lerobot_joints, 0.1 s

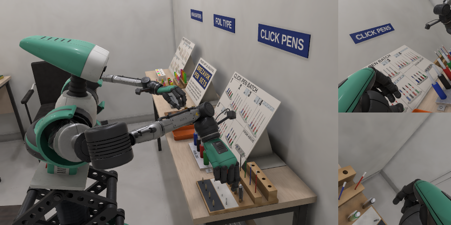R joints 144 59 -128 108 73 -96 114, 538 -359 900, -1 0 -100, 32 -95 0, 28, tips 15 17 124, 15 77 125, 6 44 74, -10 40 66, -21 39 60. L joints 101 96 -93 130 152 -13 -64, 502 195 939, 44 -52 -74, -56 48 -67, 8, tips 15 -35 125, 21 -58 125, 4 -59 126, -12 -59 122, -28 -61 110. Torso joints 142. Base. Camera 301 -1034 1446, 11 91 -40, 98 -16 -8
{"right_j1.pos": 143.5, "right_j2.pos": 58.8, "right_j3.pos": -127.7, "right_j4.pos": 108.3, "right_j5.pos": 73.0, "right_j6.pos": -96.5, "right_j7.pos": 113.7, "right_grip.pos": 30, "right_thumb_x.pos": 15.2, "right_thumb_y.pos": 16.8, "right_thumb_z.pos": 124.4, "right_index_x.pos": 15.2, "right_index_y.pos": 76.8, "right_index_z.pos": 125.4, "right_middle_x.pos": 6.2, "right_middle_y.pos": 43.7, "right_middle_z.pos": 74.3, "right_ring_x.pos": -9.7, "right_ring_y.pos": 40.0, "right_ring_z.pos": 65.8, "right_little_x.pos": -20.9, "right_little_y.pos": 38.8, "right_little_z.pos": 59.9, "left_j1.pos": 101.2, "left_j2.pos": 96.3, "left_j3.pos": -92.9, "left_j4.pos": 130.0, "left_j5.pos": 152.3, "left_j6.pos": -12.7, "left_j7.pos": -63.7, "left_grip.pos": 9, "left_thumb_x.pos": 15.4, "left_thumb_y.pos": -35.2, "left_thumb_z.pos": 124.6, "left_index_x.pos": 21.0, "left_index_y.pos": -58.5, "left_index_z.pos": 125.3, "left_middle_x.pos": 4.1, "left_middle_y.pos": -58.6, "left_middle_z.pos": 125.5, "left_ring_x.pos": -12.5, "left_ring_y.pos": -59.1, "left_ring_z.pos": 121.8, "left_little_x.pos": -27.6, "left_little_y.pos": -60.9, "left_little_z.pos": 109.5, "t1.pos": 142.1, "forward.pos": 0.0, "left.pos": 0.0, "turn_left.pos": 0.0}

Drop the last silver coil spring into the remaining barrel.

{"right_j1.pos": 143.2, "right_j2.pos": 58.9, "right_j3.pos": -127.9, "right_j4.pos": 108.4, "right_j5.pos": 72.7, "right_j6.pos": -96.2, "right_j7.pos": 114.0, "right_grip.pos": 28, "right_thumb_x.pos": 15.1, "right_thumb_y.pos": 19.4, "right_thumb_z.pos": 124.4, "right_index_x.pos": 15.2, "right_index_y.pos": 74.3, "right_index_z.pos": 125.4, "right_middle_x.pos": 6.2, "right_middle_y.pos": 43.7, "right_middle_z.pos": 74.1, "right_ring_x.pos": -9.7, "right_ring_y.pos": 40.0, "right_ring_z.pos": 65.5, "right_little_x.pos": -20.6, "right_little_y.pos": 38.9, "right_little_z.pos": 60.0, "left_j1.pos": 101.1, "left_j2.pos": 96.3, "left_j3.pos": -92.9, "left_j4.pos": 130.0, "left_j5.pos": 152.3, "left_j6.pos": -12.7, "left_j7.pos": -63.7, "left_grip.pos": 9, "left_thumb_x.pos": 15.3, "left_thumb_y.pos": -34.8, "left_thumb_z.pos": 124.6, "left_index_x.pos": 21.0, "left_index_y.pos": -58.0, "left_index_z.pos": 125.9, "left_middle_x.pos": 4.1, "left_middle_y.pos": -58.9, "left_middle_z.pos": 125.5, "left_ring_x.pos": -12.5, "left_ring_y.pos": -59.0, "left_ring_z.pos": 121.8, "left_little_x.pos": -27.6, "left_little_y.pos": -60.9, "left_little_z.pos": 109.5, "t1.pos": 142.1, "forward.pos": 0.0, "left.pos": 0.0, "turn_left.pos": 0.0}
